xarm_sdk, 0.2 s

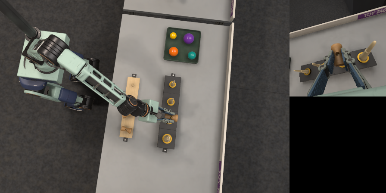R 708 -229 204, 68 -1 -73, 1 -100 2, 23. Base. Camera 609 -371 1499, -3 17 -98, 99 13 0
arm.set_servo_cartesian([707.5, -229.1, 203.8, 178.7, -43.0, 1.3])
arm.set_gripper_position(144)
base.move(0.0, 0.0, 0.0)

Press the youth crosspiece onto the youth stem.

arm.set_servo_cartesian([707.5, -229.1, 176.8, 178.7, -43.0, 1.3])
arm.set_gripper_position(0)
base.move(-0.1, -0.1, 0.0)
